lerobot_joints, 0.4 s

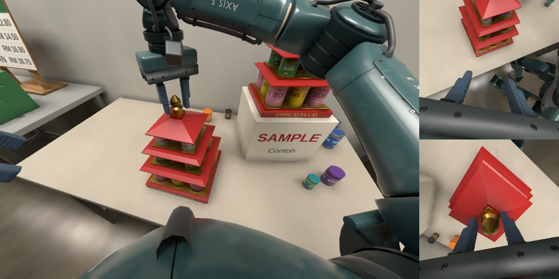R joints 111 10 -84 81 -71 102 -130, 434 14 1016, 0 0 -100, -42 91 0, 42. L joints 121 85 -72 134 -50 91 1, 274 232 1056, 25 -43 -87, -87 -50 0, 60. Torso joints 268. Base. Head -10 44. Camera 110 -14 1200, 71 -12 -69, -17 -99 0
{"right_j1.pos": 110.6, "right_j2.pos": 10.0, "right_j3.pos": -83.7, "right_j4.pos": 81.4, "right_j5.pos": -70.9, "right_j6.pos": 102.1, "right_j7.pos": -129.9, "right_grip.pos": 38, "left_j1.pos": 121.1, "left_j2.pos": 84.5, "left_j3.pos": -72.1, "left_j4.pos": 134.0, "left_j5.pos": -50.5, "left_j6.pos": 90.6, "left_j7.pos": 1.1, "left_grip.pos": 54, "t1.pos": 268.1, "forward.pos": 0.0, "left.pos": 0.0, "turn_left.pos": 0.0, "pan.pos": -9.9, "tilt.pos": 43.9}

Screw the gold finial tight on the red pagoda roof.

{"right_j1.pos": 110.6, "right_j2.pos": 10.1, "right_j3.pos": -83.7, "right_j4.pos": 81.5, "right_j5.pos": -70.9, "right_j6.pos": 102.1, "right_j7.pos": -130.0, "right_grip.pos": 14, "left_j1.pos": 121.1, "left_j2.pos": 84.4, "left_j3.pos": -72.1, "left_j4.pos": 134.0, "left_j5.pos": -50.5, "left_j6.pos": 90.6, "left_j7.pos": 1.2, "left_grip.pos": 54, "t1.pos": 268.1, "forward.pos": 0.1, "left.pos": 0.0, "turn_left.pos": 0.0, "pan.pos": -9.9, "tilt.pos": 44.0}
